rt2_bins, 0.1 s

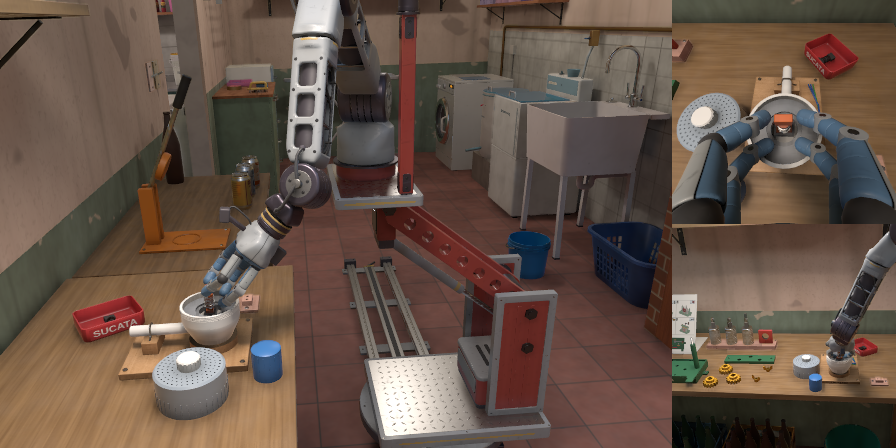R 552 513 123, 68 5 -73, 7 -100 -1, 28, tips 19 -22 146, 18 22 146, -18 20 146, -18 -20 146. Camera 391 1418 577, -6 -93 -35, -100 8 -3

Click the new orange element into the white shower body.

0 128 128 126 128 128 128 201 128 128 128 128 128 128 128 128 128 128 128 128
